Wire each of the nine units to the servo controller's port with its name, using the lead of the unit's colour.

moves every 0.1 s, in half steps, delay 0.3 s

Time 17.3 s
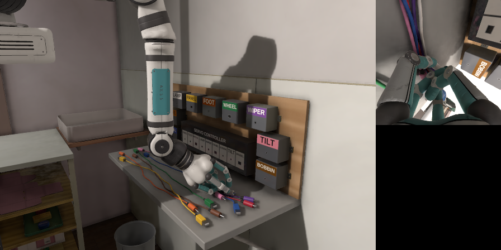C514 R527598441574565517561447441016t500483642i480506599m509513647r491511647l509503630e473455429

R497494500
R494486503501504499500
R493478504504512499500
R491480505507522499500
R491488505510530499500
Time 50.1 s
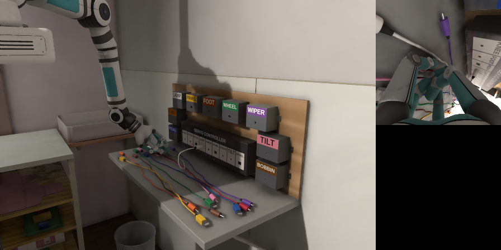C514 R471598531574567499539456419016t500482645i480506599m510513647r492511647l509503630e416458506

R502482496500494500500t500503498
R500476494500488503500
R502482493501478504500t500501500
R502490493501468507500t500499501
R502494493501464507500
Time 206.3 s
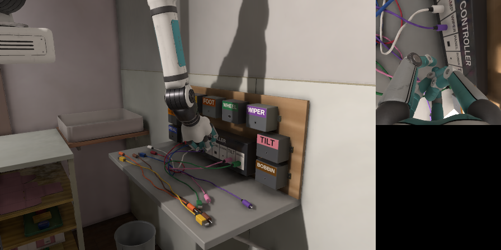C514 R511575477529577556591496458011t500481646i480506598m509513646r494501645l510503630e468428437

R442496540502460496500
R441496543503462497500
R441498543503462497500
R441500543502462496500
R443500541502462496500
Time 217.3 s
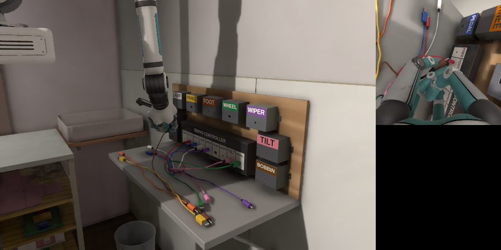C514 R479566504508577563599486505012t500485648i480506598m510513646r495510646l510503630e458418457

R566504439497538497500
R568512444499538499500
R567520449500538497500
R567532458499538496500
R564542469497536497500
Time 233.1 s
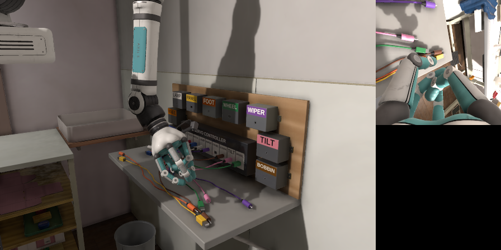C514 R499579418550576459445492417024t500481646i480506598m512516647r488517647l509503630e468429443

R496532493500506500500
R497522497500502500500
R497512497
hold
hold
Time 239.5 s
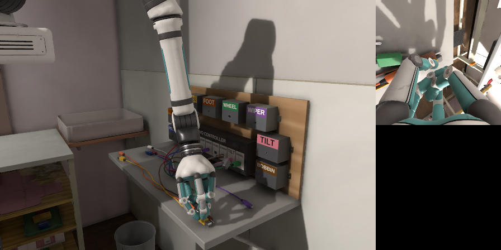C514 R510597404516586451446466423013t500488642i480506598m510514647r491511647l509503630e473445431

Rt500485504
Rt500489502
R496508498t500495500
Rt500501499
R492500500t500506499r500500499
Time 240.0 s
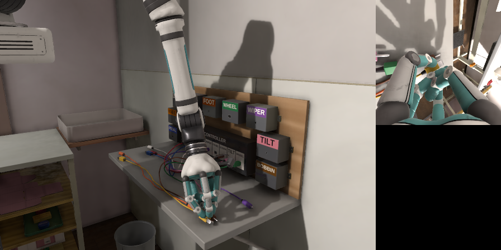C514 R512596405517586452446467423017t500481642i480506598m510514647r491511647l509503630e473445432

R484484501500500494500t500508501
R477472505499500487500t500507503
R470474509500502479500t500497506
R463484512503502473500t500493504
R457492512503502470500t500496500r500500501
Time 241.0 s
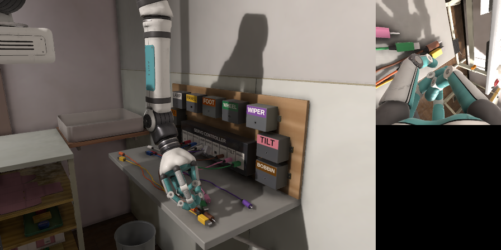C514 R500592410541577452437486424015t500485643i480506598m510514647r492511647l509503630e471441439

hold
Rt500499501
R499500499
hold
Rt500499502
Rt500498502
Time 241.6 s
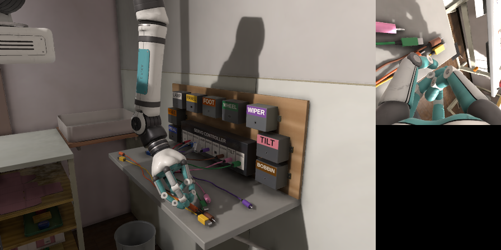C514 R498592411546575453436491424015t500485642i480506598m510514647r492511647l509503630e471443440

Rt500483502r495507500
hold
Rt500485501r495507500
Rt500494500r495507500
Rr496506500
Rt500498501
Rt500498502
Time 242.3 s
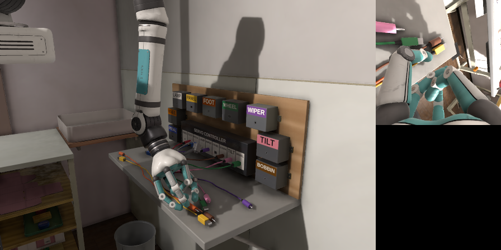C514 R498592411546575453436491424033t500467645i480506598m510514647r487519647l509503630e471443440

Rt500497502r499501500
hold
Rt500499500
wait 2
Rt500515500r505493501
Rt500516500
Rt500514500
Rr506492499
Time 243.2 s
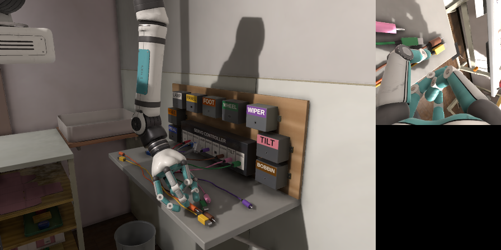C514 R498592411546575453436491424039t500463647i480506598m510514647r483523647l509503630e471443440

Rr504494499
hold
hold
hold
hold
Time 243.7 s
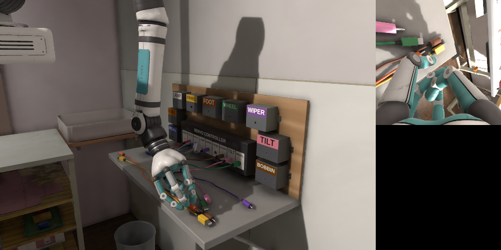C514 R498592411546575453436491424019t500480647i480506598m510514647r491513647l509503630e471443440

R512502489
R528504480
R532510476497500500500
R531516477
R521518484
R512518492
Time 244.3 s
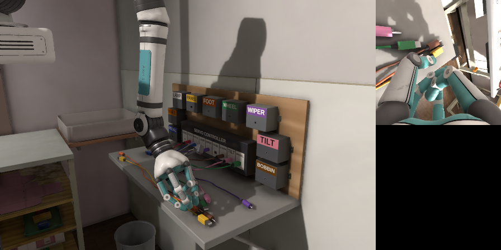C514 R502593408546575453436491424018t500480647i480506598m510514647r492511647l509503630e472445437

R504516499
R506512503
R503510503t500499500
R501510501
R501508501t500493502
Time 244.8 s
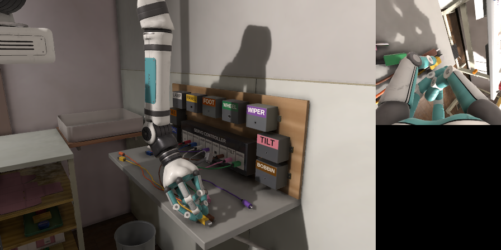C514 R507598405546574452436490424017t500482646i480506598m510514647r492511647l509503630e473449435

R501504501t500494502
R500500500t500498500
R497502500t500501498
R496502498t500504497
Rt500504498
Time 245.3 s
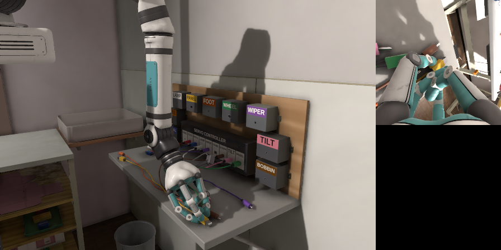C514 R508599406546575452436490424019t500479646i480506598m510514647r492511647l509503630e473451435

Rt500500502r498501500
Rt500498503r497501500
Rt500497504r495501501
Rt500498502
R499500499t500502498r495502502
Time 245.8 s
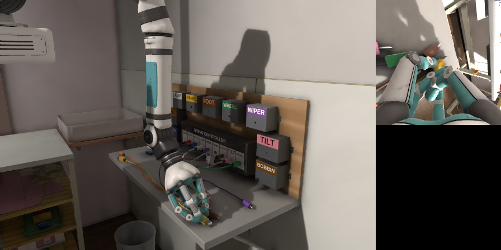C514 R507600406546575452436490424017t500482645i480506598m510514647r493511646l509503630e473451435

Rt500501498
Rt500501498r496501502
Rt500499500r497500502
Rt500499501
Rr497500502
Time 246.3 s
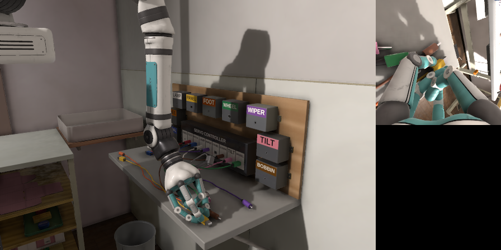C514 R507600406546575452436490424017t500481646i480506598m510514647r492511646l509503630e473451435

Rt500505501r498501501
Rt500505501r505493496
Rt500506500r505493495
Rt500506500
Rt500507499
Rt500508498
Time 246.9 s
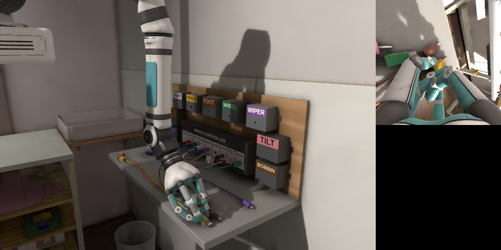C514 R507600406546575452436490424014t500483647i480506598m510514647r493510646l509503630e473451435

Rm499499499
Rt500508497m498498499
Rt500508496m497498498r503492496
Rm497497498
hold
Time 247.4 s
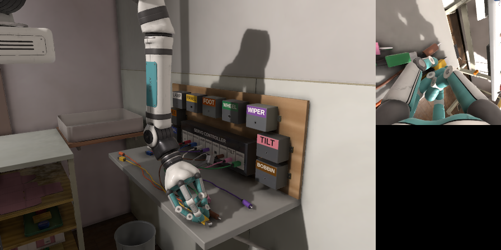C514 R507600406546574452436490424013t500485649i480506598m510514647r495511646l509503630e473451435

hold
R497498497
R497496497
R499492499
R499490499m500499500
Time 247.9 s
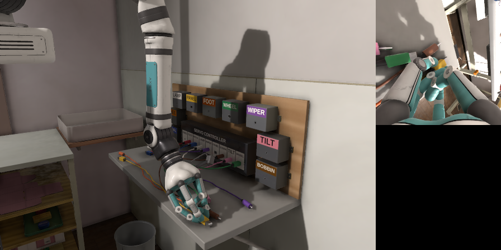C514 R507600406546575452436490424013t500485649i480506598m509514647r494511646l509503630e473451435

R499492499t500508497m501498500
hold
Rm500497499
Rm499496499
R500496500m498496498
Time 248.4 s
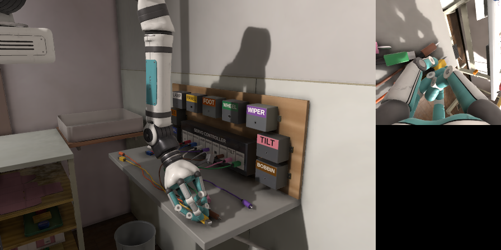C514 R507598406546575452436490424013t500485649i480506598m510514647r495511646l509503630e473450435

R508480506500498500500
R516462515501492501500
R522446524503482500500
R523438528504472499500
R523436534504466499500
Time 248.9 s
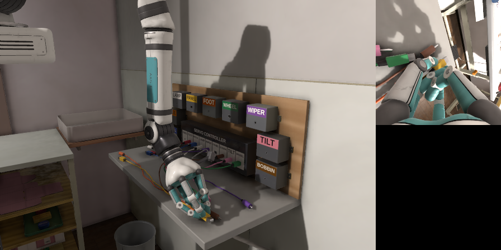C514 R509596407546575452437490423013t500485650i480506598m510513647r495511646l509503630e473448435

R521438541504464499500
R518442549504464499500
R512446554504464499500
R504452561504464499500
R500458565504464499500
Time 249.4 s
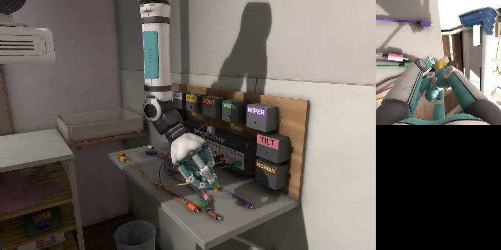C514 R516578418559576472464494407013t500485650i480506598m510513647r495511646l509503630e469429434

R494466571506464500500
R488474573506464500500
R484482571504464499500
R480488573504464499500
R480492573507464499500
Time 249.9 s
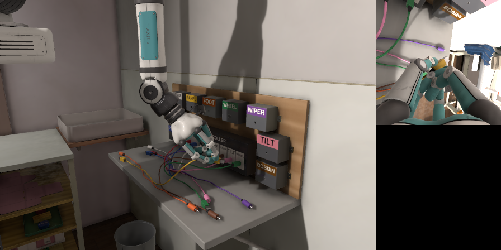C514 R516568437565576496497497400013t500485650i480506598m510513647r495511646l509503630e465419438

R478498574507464499500
R481504574504464499500
R484508574504464499500
R488514573506464500500
R494524571506464500500
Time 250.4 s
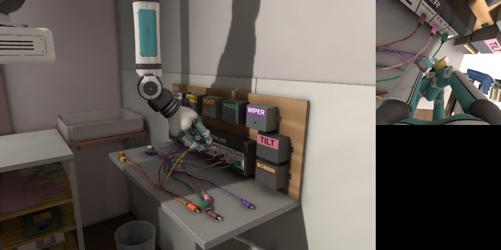C514 R511567459563575520530501405013t500485650i480506598m510513647r495511646l509503630e463418443

R501534567504464499500
R509540560504464499500
R513544547506468500500
R517544533506472500500
R517538522504478499500
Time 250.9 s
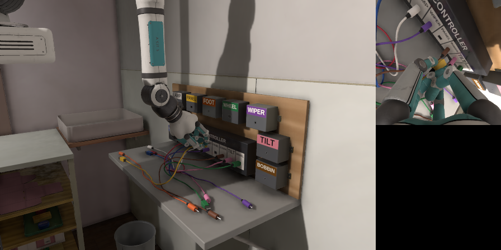C514 R511575479552574543560504420013t500485650i480506598m510513647r495511646l509503630e466427448

R515532513503484500500
R511524509
R507514505
R503506503
hold
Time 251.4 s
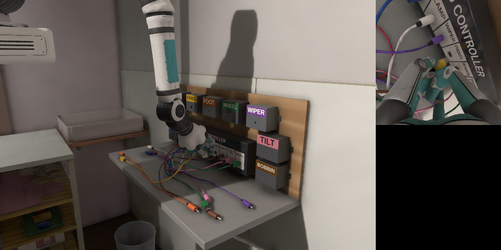C514 R515585485544572553573506432013t500485650i480506598m510513647r495511646l509503630e469439446

R499498499501498499500
hold
R500498497500500500500
hold
hold
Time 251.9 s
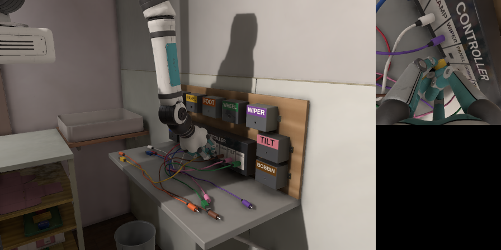C514 R515586486544572554574506432013t500485650i480506598m510513647r495511646l509503630e469440446

R505494506504500507500
R511492509509502513500
R511494506
R507500502503500503500
R504502502
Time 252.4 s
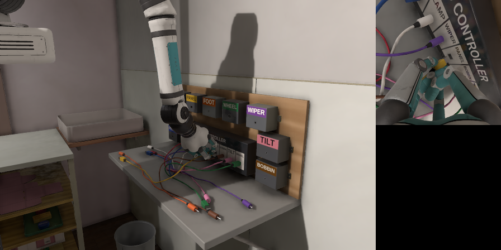C514 R517585487540572556572512432013t500485650i480506598m510513647r495511646l509503630e469440446

R503504500
R503502500503496494500
R503498500506494492500
R510496505501500499500m499500500
R512496508497504506500
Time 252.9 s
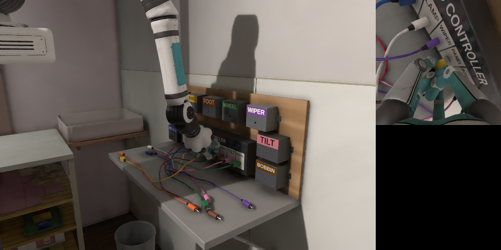C514 R518586488540571558573513433013t500485650i480506598m510513647r495510646l509503630e470442445

R511496509497504506500
Rm499501499
hold
hold
R507498505
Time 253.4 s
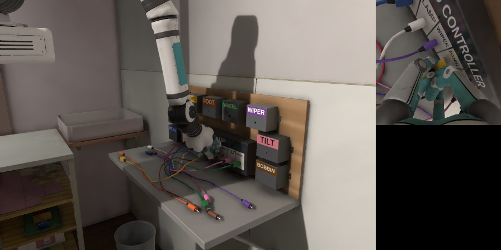C514 R520585489539573557572514432013t500485650i480506598m510513647r495510646l509503630e470442446

R510496505m500499501
R511496506
R511496506m500499500
hold
hold
Rt500493501m503503500r498503500
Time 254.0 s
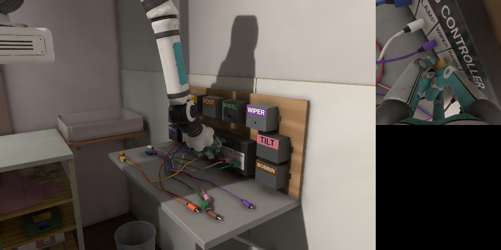C514 R520585489539573556572514432013t500485650i480506598m509513647r494510646l509503630e470442446

R510498505
Rt500493501r498503500
R503498503t500493501r500505500
Rt500496500m503503502r502506500
Rt500499499m503503502r503507500
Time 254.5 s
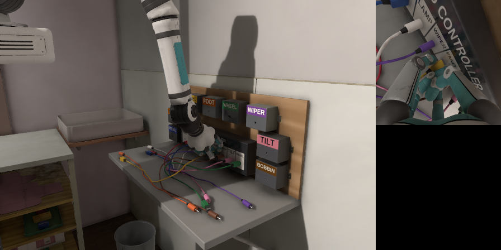C514 R521585489539573556572514432017t500479651i480506598m510514646r492508644l509503630e470442446

Rt500504498m503502502r503507500
Rm503501502
Rt500502500m504500502r502507500
Rt500499500r501508501
Rm505499501r501509502
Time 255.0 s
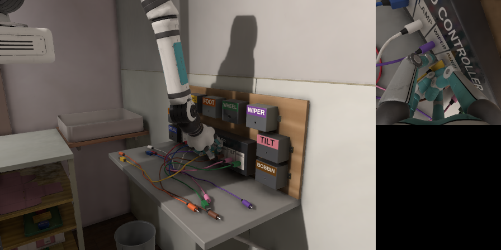C514 R521585490540573556572514432019t500477650i480506598m510516647r493510642l509503630e469442447

Rt500499501r499510504
R506498500499500499500m505499500r499509504
R503498500493508498500m505500500
R497500500489516499500m505501500r498509504
R494500500486520499500m504502500
R490502498483522499500m503504501r495506504
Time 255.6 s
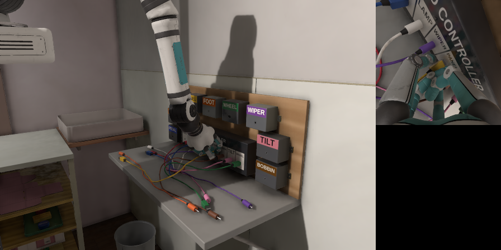C514 R521585490541574553569512429020t500476651i480506598m511514647r494511642l509503630e469441448

R489502497482524501500m499505502r492504503
R487502498484522501500m497502501r491502502
R490500498490514501500t500504497m497500500r495500501
R496498498t500505497r500499500
R499498499500500500500t500505497
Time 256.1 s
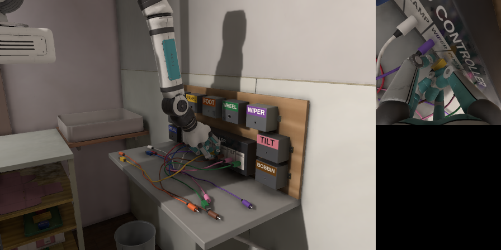C514 R519586489550580532553501415029t500477651i480506598m513518648r488518647l509503630e465437458

Rt500503498m500499499r502498499
Rt500502499r501499500
Rt500505500m498497500r502497500
Rt500513493m498497500r505494496
Rt500514491m498497500r505494496
Rt500515490m498497500r505494496
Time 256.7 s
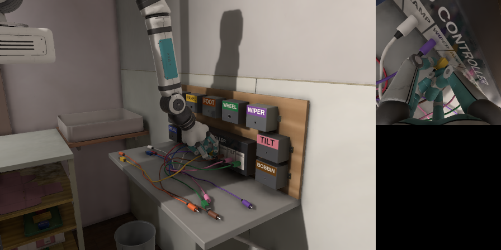C514 R519586489550581530552500414023t500483647i480506598m512516647r488517647l509503630e464437459

Rt500514490r504493496
Rt500514490l500499500
Rr503492496
Rm499496499l499498501
Rr502493497
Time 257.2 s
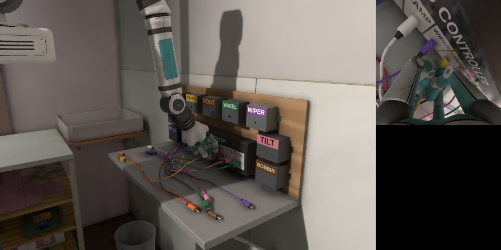C514 R519587489550581530552500414015t500490644i480506598m510515648r490515645l509504630e464437459

Rl498498502
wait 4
R500496497
hold
hold
R500496497
hold
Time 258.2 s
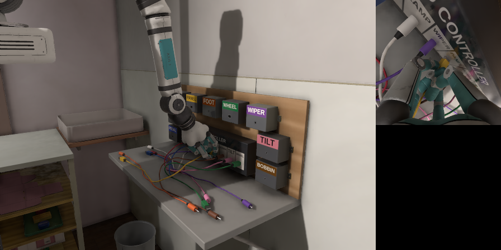C514 R519587489550581530552500414015t500490644i480506598m510515649r490515645l509502629e464437459

Rl500502500
R500494500l499503501
R501494501l499504501
R504494504l499503501
R508494506
R511494509r503492496l499499501
R514494509
R517494509
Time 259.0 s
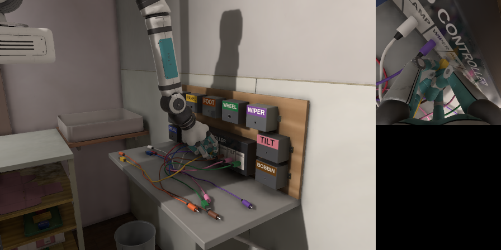C514 R519586490550581530552499414016t500491644i480506598m510516649r490516646l509506630e464437460

R518494511
R518492511
hold
hold
hold
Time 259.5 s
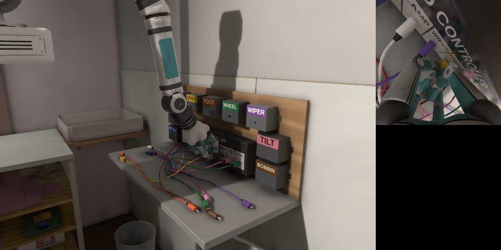C514 R519587490550582529552499414016t500491643i480506598m508516648r488517646l509505629e464437460

Rt500520489m493485492r506492499l499496501
Rt500525482m492484491r507491498l499494502
Rr507491497l499493502
Rt500525482l498495502
R517494506t500525481r506490496l498499501
Rr506490497l499502501
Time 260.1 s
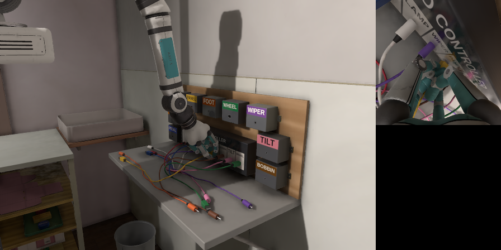C514 R519586491549582529552499414015t500494643i480506598m506517648r489519648l510500630e464437460

Rl500503500
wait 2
R522494509
R523494514
R527494518
R530494518
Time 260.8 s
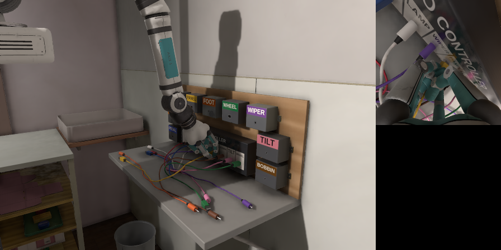C514 R519586491550582529552499414016t500495644i480506598m506519649r489520650l509502630e463437460

R532494517
hold
hold
R534492520
R537492523
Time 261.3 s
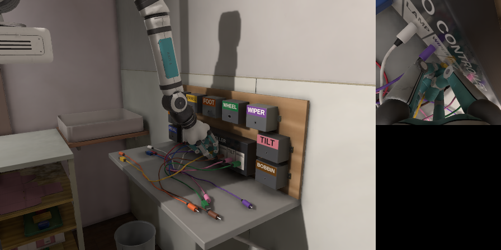C514 R519586492549582529551499414016t500497643i480506598m504520648r489521651l510503629e463438461

hold
R532492517
hold
hold
R519492509
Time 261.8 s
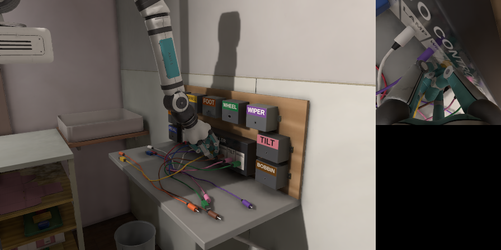C514 R521586493549582529551499414016t500497643i480506598m502521647r487521651l510503629e463438461

R511494503
R501494499
R496494496
R495496494
R495496494
